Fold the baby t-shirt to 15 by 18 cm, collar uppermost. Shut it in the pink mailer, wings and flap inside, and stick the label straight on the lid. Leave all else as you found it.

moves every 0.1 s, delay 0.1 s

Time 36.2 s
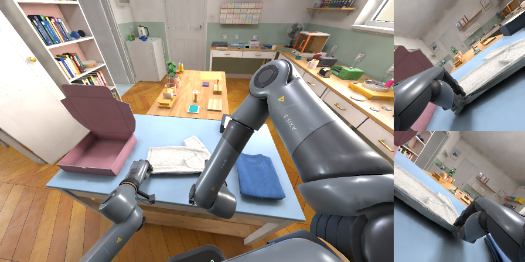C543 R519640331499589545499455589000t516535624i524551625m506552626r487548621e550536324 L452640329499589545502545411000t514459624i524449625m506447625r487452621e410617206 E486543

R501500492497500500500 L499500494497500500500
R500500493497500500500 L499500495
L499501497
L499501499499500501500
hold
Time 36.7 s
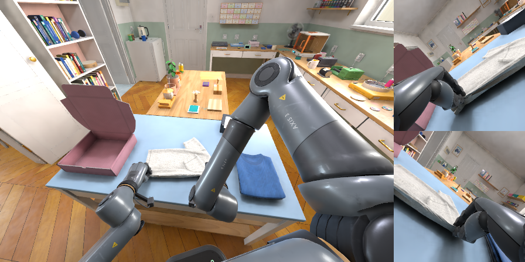C543 R519640327499591541499459591000t516535624i524551625m506552626r487548621e551535324 L452639326500591541502541409000t514459624i524449625m506447625r487452621e409615205 E486543

hold
Ri498473486 Lt509459476i498527486
Rt505534484i499483492m500492494r499506501 Lt506471485i499517492m500507495r500495500
Rt502509496i500503499m500507498r499511500 Lt503497497i500495500m500493499r499489500
Rt501490499i502517500m500515499r498523502 Lt502516500i502482500m500483500r498480500
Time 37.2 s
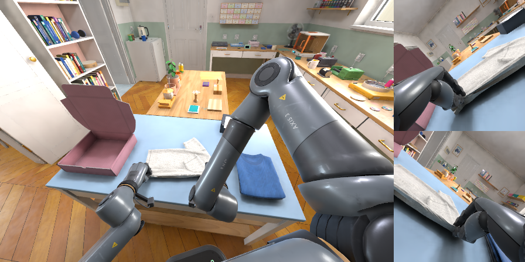C543 R519640327499591541499459591001t516536624i524552625m506553626r487550621e551535324 L452640325499591541502541409000t514459623i524449625m506446625r487450621e409615205 E486543

Rt501485500i502519499m500515499r498517500 Lt503519500i502480499m500485499r499484500
Rt500482501i502518499m500514500r499511499 Lt502520501i502483499m500488500
Rt500492500i501507499m500506499r500504499 Lt500509501i501493500m500496500r499494500
Ri500501500m500502500 Lt500502500i500499500
Rt500501500r500501500
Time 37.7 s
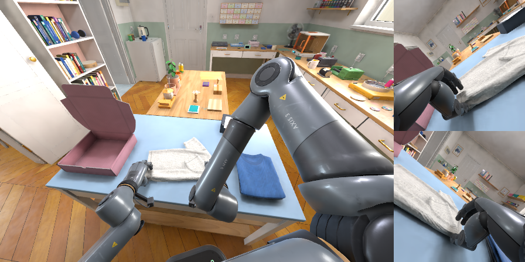C543 R519640327499591541499459591034t517522623i526572624m506571624r485570621e551535324 L451640326499591541502541409034t517479624i526428625m506429625r485430621e409615205 E486543

hold
Ri500499500 Li500501500
R500500498 L500500499
R500500497 L500499498
R500499496e494500499 L500499496
R500499496e491496499 L500499496
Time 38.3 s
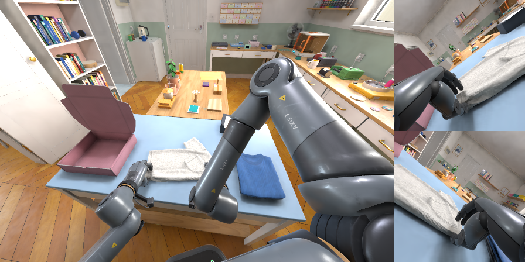C543 R519640326499591541499459591032t517522624i526571625m506571624r485571621e551536324 L451639325499591541502541409032t517477623i526429625m506429625r485429621e409615205 E486543

R500498496e489495498 L500498496
R500497497e489495497 L500497496
R500496497 L500496496
R501496497 L500496497
R501493498498500500500 L500493499498500500500
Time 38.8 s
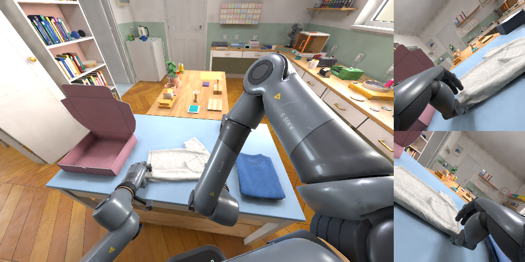C543 R519639324499591541499459591032t517522624i526571625m506571624r485571621e546533323 L452638323499591541502541409032t517477623i526429625m506429625r485429621e408614203 E486543

R500491499496500500500 L501491499496500500500
R500487500495500500500 L501487500495500500500
R500485500494500500500 L501485500494500499500
R500484500494500499500 L501483500494500500500
R500484501494500499500 L501484500494500500500e490495518
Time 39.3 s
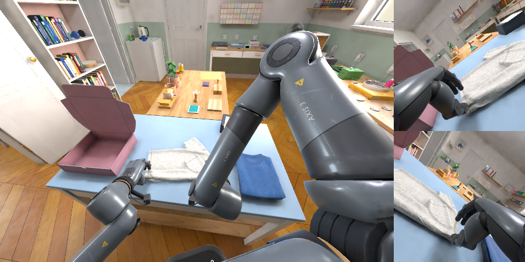C543 R519632324499594533499467594032t517522624i526571624m506571624r485571621e551524320 L452632322500594533502533406032t517477623i526429625m506429625r485429621e405613208 E486543

R500485504494500500500 L500485503494501500500
R500487508494500500500 L500487508493501500500
R500489513493500500500e532485487 L500488513493500500500
R500489517493500500500e533488487 L500488517494500500500
R501489520494500500500 L501489520494500500500
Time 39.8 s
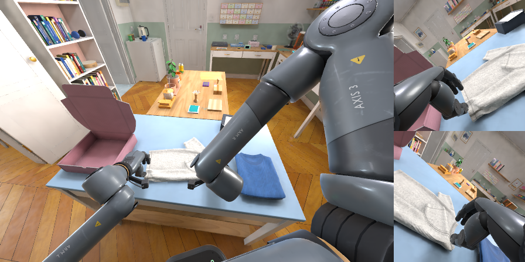C543 R519625328500598522498478598032t517522624i526571624m506571624r485571621e564513314 L451625326499598522502522402032t517477623i526429625m506429625r485429621e401611220 E486543

R500490521495500500500 L501490521495500500500
R499491521495500500500 L500491521495500499500
R499492520496500500500 L499492520496500499500
R500493519496500500500e516501494 L500493519497500500500
R500494516497500500500e519507497 L500495516497500500500
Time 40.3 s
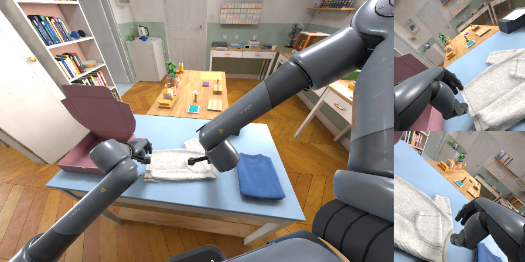C543 R519621338500599513498487599032t517522624i526571624m506571624r485571621e575508308 L451620337500599512502512401032t517477623i526429625m506429625r485429621e402610237 E486543

R500497510498500500500e513506499 L500497509498500500500
hold
L500499500
hold
R499500501 L500500501
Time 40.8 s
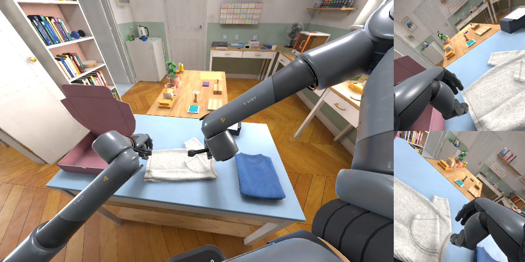C543 R518619342500600510498490600032t517522624i526571624m506571624r485571621e580510307 L451619340500600510502510401032t517477623i526429625m506429625r485429621e403609243 E486543

R496502510e501507505 L499503505
R491504519499500500500e501513509 L498506510499500500500
R488505524 L497508514
R486506527499500500500 L497509516498500500500
R485507529499500501500 L497510516
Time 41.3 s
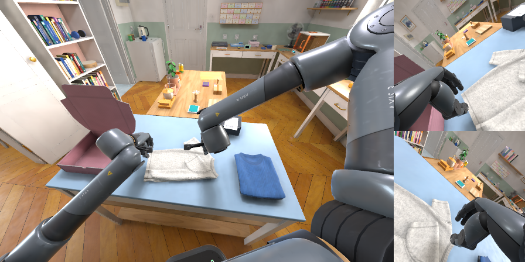C543 R514621350500600509498491600032t517522624i526571624m506571624r485571621e579513310 L450622345500600509502509400032t517477623i526429625m506429625r485429621e404609245 E486543

R484507531498500501500 L497510517499500500500
R484508532498500500500 L497510518498500500500
R484509532498500500500 L497511518
R485510531 L497512517498500500500
R486510529499500500500 L497512515498500500500
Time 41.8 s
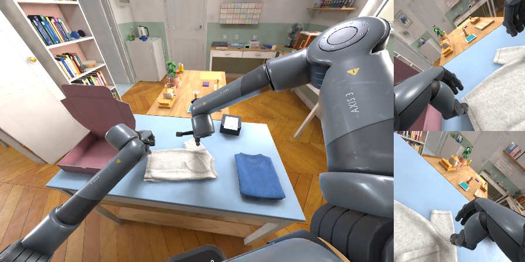C543 R506626367500600505499495600032t517522624i526571624m506571624r485571621e570519317 L448628354500600505502505400032t517477623i526429625m506429625r485429621e406608251 E486543

R487510525498500501500 L498511513498500500500
R489511522498500501500 L499512510498500499500
R492511517499500500500 L499512507498500499500
R494511512499500500500 L499512504
R496511507499500500500 L499511502499500500500
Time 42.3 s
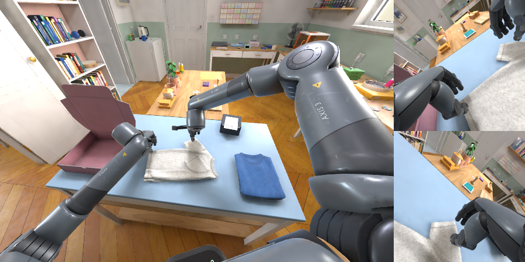C543 R500632379500600501499499600032t517522624i526571624m506571624r485571621e562528321 L447634360500600500502500400032t517477623i526429625m506429625r485429621e409607256 E486543

R499512502499500500500 L500510500
R500512500 L500509500
R500512500 L500510500
R500511500 L500509500
R500510500e495503501 L500508500
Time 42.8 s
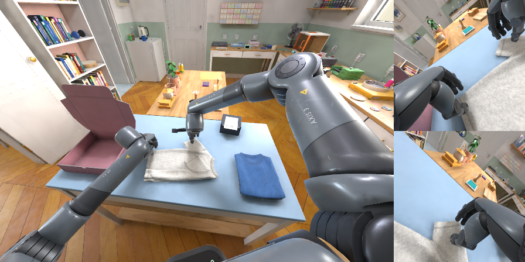C543 R499639380500600500499500600032t517522624i526571624m506571624r485571621e560533323 L447640361500600500502500400032t517477623i526429625m506429625r485429621e410609256 E486543

R500510500 L500507500
R500509500 L500506499
R501508500 L500505500
R500506500 L500504500
R500504500 L500503500
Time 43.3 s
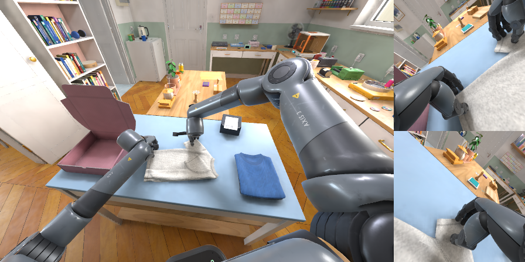C543 R499643380500600500499500600032t517522624i526571624m506571624r485571621e558536324 L447643361500600500502500400032t517477623i526429625m506429625r485429621e410610255 E486543

L500501500
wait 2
Rt500505500i500496500m500495500r500495500 L500501500t500496500i500505500m500505500r501506500
L500502500
Rt500505500i500496500m500495500r500495500 Li500505500m500505500r501506500
Rt500505500i500496500m500495500r500495500 Lt500497500i500505500m500505500r501506500
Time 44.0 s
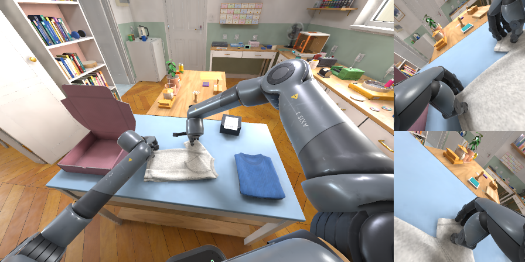C543 R499644380500600500499500600028t517524624i526569624m506569625r486568621e557536324 L447644361500600500502500400028t517476623i525432625m506432625r486432621e410610255 E486543

R500502500i500496500m500495500r500495500 Lt500497500i500505500m500505500r501506500
Rt500505500i500496500m500495500r500495500 Lt500496500i500505500m500505500r501506500
Rt500505500i500496500m500495500r500495500 Lt500496500i500505500m500505500r501506499
Rt500506500i500496500m500495500r500495500 Lt500496500i500505500m500505500r501506499
Rt500506500i500496500m500495500r500495500 Lt500496500i500505500m500505500r501506500
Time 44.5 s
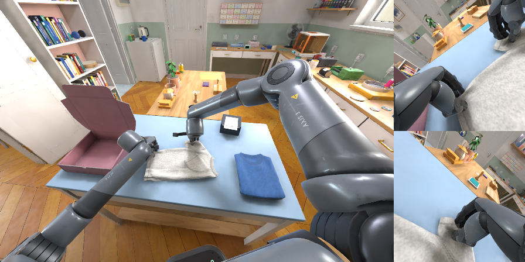C543 R499644380500600500499500600015t517530624i525562625m506560625r486560621e557536325 L447644361500600500502500400015t517472623i525440625m506440625r486442621e410610255 E486543

Rt500506500i500495500m500495500r500495500 Lt500495500i499505500m500506500
Rt500507499i500495500m500495500r500495500 Lt500495500i499506500m500506500r500505500
Rt500507499i500495500m500495500r500494500 Lt500495500i499506500m500506500r501506500
Rt500507500i500495500m500494500r501494500 Lt500495500i499506499m500506500
Ri499495500m500494500 Lt500494500i500505499
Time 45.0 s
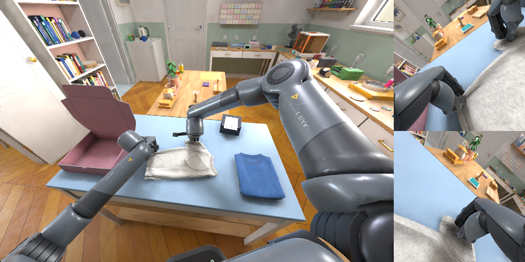C543 R499644380500600500499500600000t517538624i524556625m506553625r487552621e557536325 L447644361500600500502500400002t517467624i524447625m506448625r487450621e410610255 E486543

Rt500502499i499494499 Lt500493500
Ri499493499m500498499 Lt501489497i499506498m500505498
Rt502522492i499490496m500493496 Lt503472489i499516493m500509495
Rt505538483i499482491m500489493 Lt506458477i498525487m500514491
Rt508549473i498476486m500485491 Lt507455474i498527485m500515491
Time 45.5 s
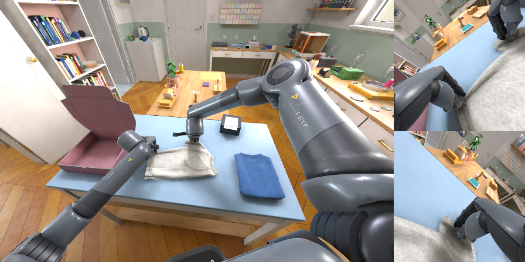C543 R499644381500600500499500600000t516536625i524551625m506550625r487548621e557536325 L447644361500600500502500400000t517465625i524450625m506451626r487453621e410610255 E486543

Lm500514491
hold
hold
hold
R500497500501500500500 L500500500501500501500
R500492499502500500500 L500497500503500501500
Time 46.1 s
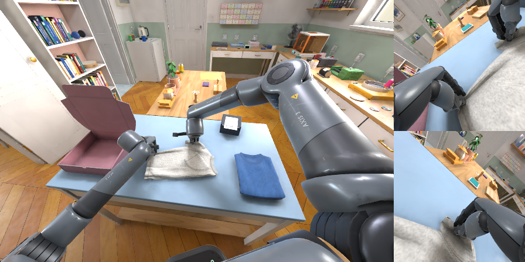C543 R499644380500600500499500600000t515540624i524552625m506552626r487548621e557536325 L447644361500600500502500400000t517464624i524449625m506452625r487453621e410610255 E486543

R500489499503500500500 L499496499504500500500
R501488498504500500500 L499496498504500500500
R501488496504500500500 L500496498504500500500
R500487495505500500500 L500496499504500500500
R500487494505500500500 L500496498505500500500
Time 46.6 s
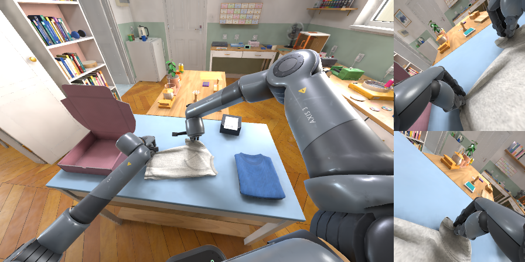C543 R499638379500600507499493600000t515540624i524552625m506552626r487548621e558532323 L447642360500600507502507400000t517464624i524449625m506452625r487453621e410611252 E486543

R500487492505500500500 L500496497505500500500
R500487489505500500500 L500495496505500500500
R501487487505500500500 L500495495506500500500
R501488486506500500500 L499496495506500500500
R500489485506500500500 L499497495506499500500
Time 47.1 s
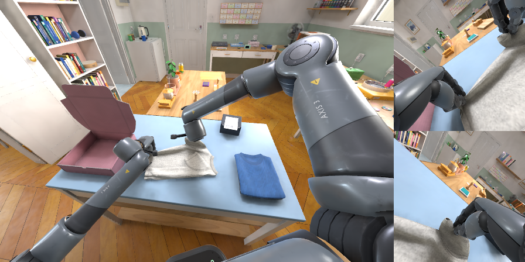C543 R499631374500599517499483599000t515540624i524552625m506552626r487548621e560526321 L447639359500599517502517401000t517464624i524449625m506452625r487453621e409612247 E486543

R500491483506500500500 L500497495506499500500
R500492481506500500500 L500498494506500501500
R500494480507500500500 L500498493507500501500e497502486
R500496479507500500500 L500498493507500500500
R500498479506500500500 L499499493506500500500
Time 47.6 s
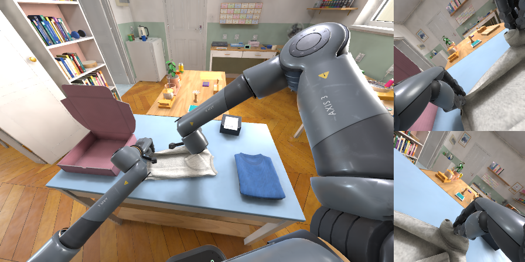C543 R499626364499596529499471596000t515540624i524552625m506552626r487548621e559521319 L448638356499596529502529404000t517463624i524449625m506452625r487453621e408615240 E486543

R501500479506500499500 L499499493506500500500
R501503480507500499500 L500500493507500500500
R500505481507500500500 L500501494507500500500
R500506482506500500500 L500501494506500500500
R500507484506500500500 L499502495506500500500
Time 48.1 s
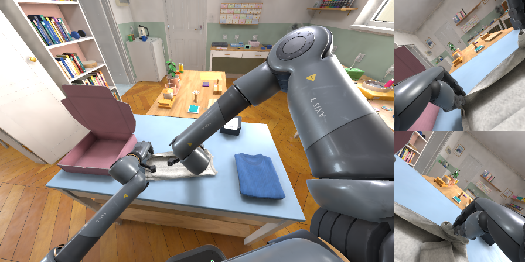C543 R500627355499592539498461592000t515540624i524552625m506552626r487548621e554523320 L447638353500592539502539408000t517463624i524449625m506452625r487453621e409617231 E486543

R500509485506500500500 L499502495506500501500
R500510487505500500500 L500502495506499501500
R500511489505500500500 L500502496505499500500
R501511491505500500500 L500503497505500500500
R501510493505500500500 L499503498505500500500
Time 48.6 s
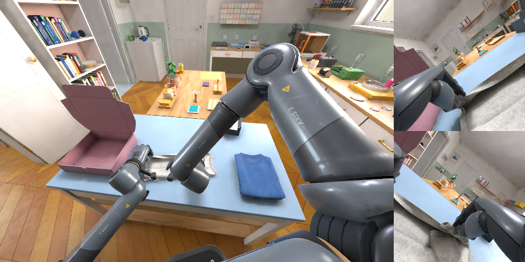C543 R500632347499587550498450587000t515540624i524552625m506553626r487548621e546529322 L448638350499587549502549413000t517463624i524449625m506451625r487453621e413620224 E486543

R500510495505500500500 L499503498505500500500
R500510496504500500500 L500502498504500500500
R500509497504500500500 L500502498504500500500
R500508498503500500500 L500502499504500500500
R500507499503500500500
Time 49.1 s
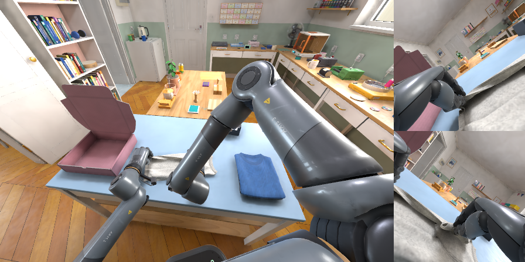C543 R500637345499583556498444583000t515540624i524552625m506553626r487548621e540537323 L448640350499582557502557418000t517463624i524449625m506451625r487453621e417622219 E486543

R500504499 L500501500501500500500
L500500500501500500500
L500500500
hold
hold
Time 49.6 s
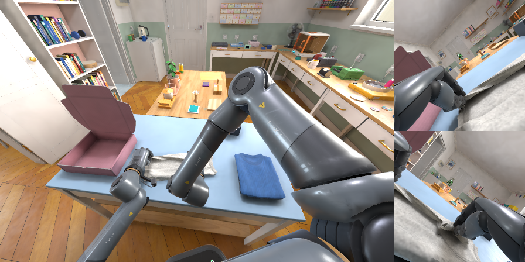C543 R500638345499581558498442581000t515540624i524552625m506553626r487548621e538540323 L448640350499581558502558419000t517463624i524449625m506451625r487453621e419623218 E486543

R500499500497500500500t508542476i498477488m500485492 L500499500497500500500t506459477i498526486m500513492r500499500
R500498500494500500500t505526487i499488494m500494495r499506500 L500498500494500500500t503474488i499514493m500503496r499493500
R500498499491500500500t502501497i501506499m500507498r499510500 L501497499491500500500t501497497i500495499m500489500r498483502
R500498498490500500500t501488499i501514500m500513499r499514500 L501498498490500500500t500509499i501488499m500487500r499483500
R500497498489500500500t502486500i501513500m500513500r499509499 L501497498489501500500t500511500i502484500m500485500e480488517
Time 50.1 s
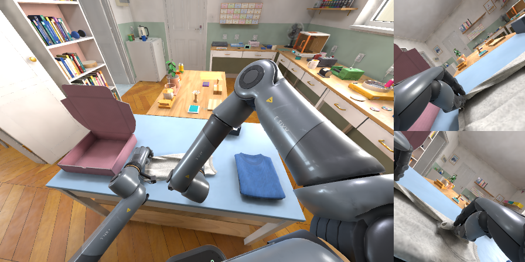C543 R500638344499587550499450587000t516541623i524555624m506556624r487555621e541536323 L448639349499587550502550413000t517462622i524446625m506445625r486442622e415621221 E486543

R501497499487500500500t501486501i501510500r499509500 L501498498487501499500t500512502i501488500
R500498499486500500500t500495501i500503500m500502500 L501498499486500499500t500505501i500496500m500495500
R500499499486500499500i500499500 L502498499486500500500t500501501m500499500
R500499499486500499500i500499500r500501500 L501499498486501500500t500499500m500501500
R500499499486500500500t500501500i500499500 L501499498486501500500i500501500
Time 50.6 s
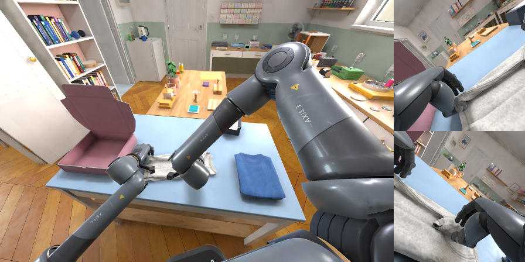C543 R500637343500596527498473596022t517527624i525566624m506566625r486566621e550529322 L448639347499596527502527404023t517473624i525434624m506434625r486434621e406615231 E486543

R501499499487500500500 L501499499487500500500
R501500499487500500500 L501499499487500500500
R500500499488500500500 L501499499488500499500
R500500499489500500500 L501500499489500499500
R500500499491500500500 L500501499491500500500
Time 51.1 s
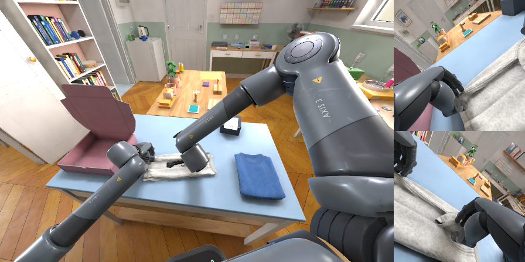C543 R500637341500600504498496600022t517528624i525566624m506566625r486566621e559525321 L448639346500600504502504400021t517472624i525435624m506435625r486434621e405611241 E486543

R500500499493500500500 L500500499493500500500
R500500499496500500500 L500499499496500500500
L500499500
hold
hold
R500500500498500500500 L500501500499500500500
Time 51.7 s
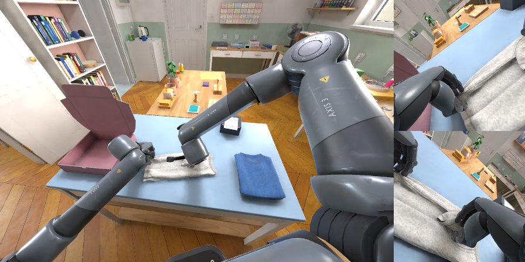C543 R500637340500600495498505600022t517528624i525565624m506566625r486566621e562524320 L448639345500600495502495400021t517472624i525435624m506435625r486434621e405610246 E486543

R500500500496500500500e500498499 L500502500497500500500
R500500500496500500500 L500502500497500500500
R500501499496500500500 L500502500497501500500
R501501499495500500500 L500502500496501500500
R501501499494500500500 L501502500496500500500
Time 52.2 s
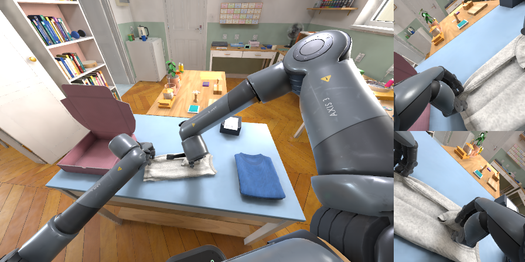C543 R500637340500599490498510599022t517528624i525565624m506566625r486566621e563524320 L448640345500600491502491400021t517472624i525435624m506435625r486434621e405609247 E486543

R500501498493500500500 L501503500495500500500
R500501497493500500500 L500502499495500500500
R500500497494500500500 L500501500496500500500
R500500496495500500500 L500502499496500499500
R500500495496500500500 L500501499497500500500
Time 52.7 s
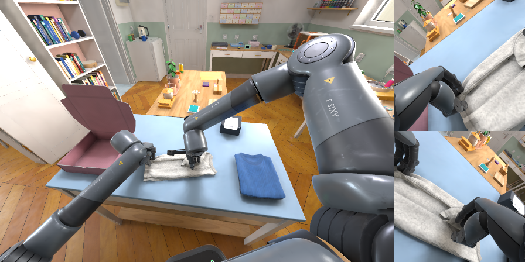C543 R500638338500598478498522598022t517528624i525565624m506566625r486566621e566525320 L448641345500598482502482402021t517472624i525435624m506435625r486434621e406609251 E486543

R500500493 L500500499498500500500
R500500491499500500500 L500501499498500500500
R500500490498500500500
R500501489 L500500499499500500500
R501501488499500500500 L500500499498500500500
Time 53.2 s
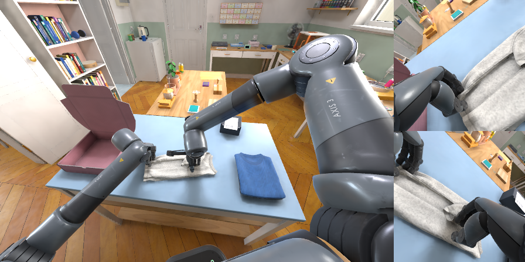C543 R500638334500596473498527596022t517528624i525565624m506566625r486566621e566526320 L448642344500598478502478402021t517472624i525435624m506435625r486434621e407608252 E486543

R500500489499500500500 L500501499498500500500
R500499490498500500500 L500501498
R500499491499500500500 L500499498
R500497491501500500500 L500497498501500500500
R500494492502500500500 L500494498502500500500
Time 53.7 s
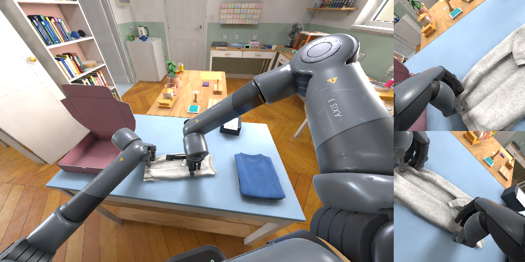C543 R500638329500596471498529596022t517528624i525565624m506566625r486566621e566525320 L448642344500597476502476403021t517472624i525435624m506435625r486434621e407608252 E486543

R500492493503500500500 L500490497503500500500
R500490494504500500500 L500488497504500500500
R501489496505500500500 L500487497504500500500
R503487498507500500500 L499486497505500500500
R505485499508500500500e498485493 L499485497507500500500e493497492
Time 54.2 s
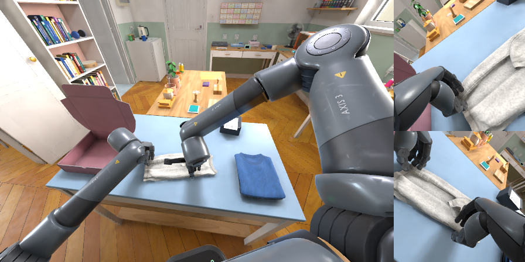C543 R500633325500597477498523597022t517528624i525565624m506566625r486566621e566521318 L448637342500598482502482402021t517472624i525435624m506435625r486434621e405608250 E486543

R506484500509500500500e500485492 L498484497507500500500
R507483500508500500500e503487492 L498483496506500500500
R508483500507500500500e506488492 L498483496506500501500
R509484501507500500500e507489492 L498483497506500501500
R509485501507500499500 L498484498505500500500
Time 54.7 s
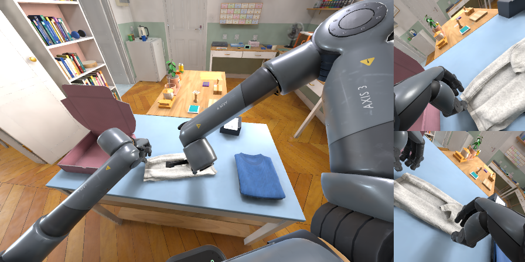C543 R504625326500600492498508600022t517528624i525565624m506566625r486566621e568514314 L447628341500600494502494400021t517472624i525435624m506435625r486434621e402607246 E486543

R507486501505500499500 L498486498504500500500
R504492501503500500500 L499492498
hold
hold
R500500500
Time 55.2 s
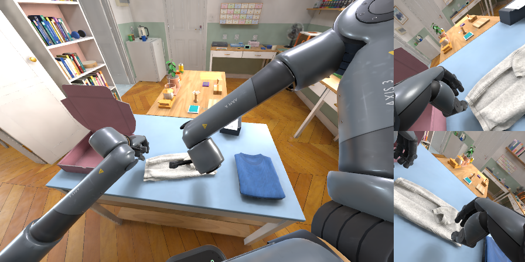C543 R506619327500600500498500600022t517528624i525565624m506566625r486566621e571511311 L446622340500600500502500400021t517472624i525435624m506435625r486434621e401607244 E486543

L499499500
L495492497
L490486493501500500500
L486481491502500500500
L483479489
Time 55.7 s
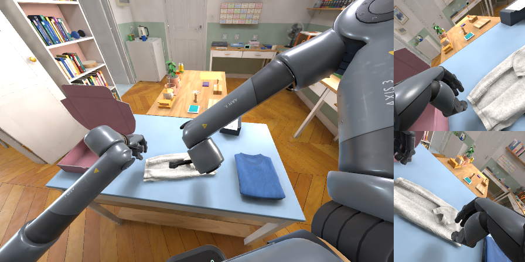C543 R506619327500600500498500600022t517528624i525565624m506566625r486566621e571511311 L444619339500600500502500400021t517472624i525435624m506435625r486434621e399606243 E486543

L481477488501501500500
L479478488502501500500
L476480489
L473483489502500500500
L469487490
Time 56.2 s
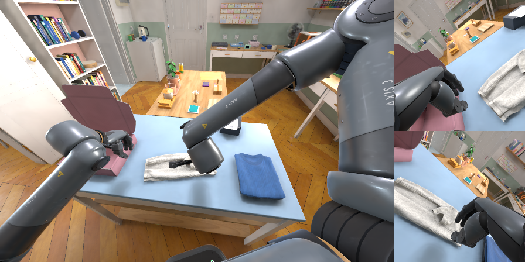C543 R506619327500600500498500600022t517528624i525565624m506566625r486566621e571511311 L433608333500600504501504400021t517472624i525435624m506435625r486434621e394602236 E486543

L467492490501500500500
L465494490501499500500
L464494490
L462494490501499501500
L461495490501499501500
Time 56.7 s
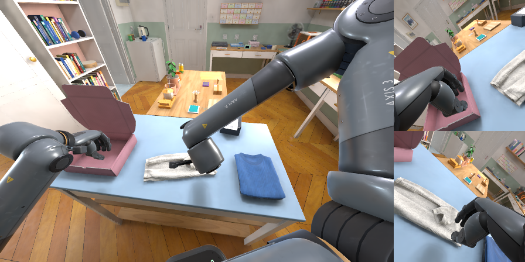C543 R507619327500600500498500600022t517528624i525565624m506566625r486566621e571511311 L415603328501600506502506400021t517472624i525435624m506435625r486434621e391600225 E486543

L461496490501499500500
L461497490501499500500
L462498490
L463498490501499501500
L464497490501498501500
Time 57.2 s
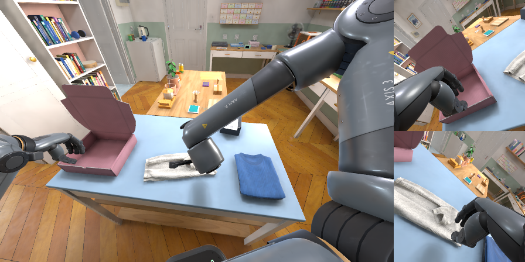C543 R507619327500600500498500600022t517528624i525565624m506566625r486566621e571511311 L394601322500600508503508400021t517472624i525435624m506435625r486434621e390599215 E486543

L466498491
L469499492500499500500
L471500492
L474500493501499500500
L478499494
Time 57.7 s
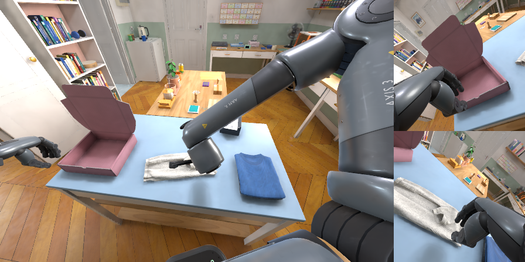C543 R507619327500600500498500600022t517528624i525565624m506566625r486566621e571511311 L376600317500600509505509401021t517472624i525435624m506435625r486434621e390598212 E486543

L487499497
L496500499
hold
hold
R500500499499501500500
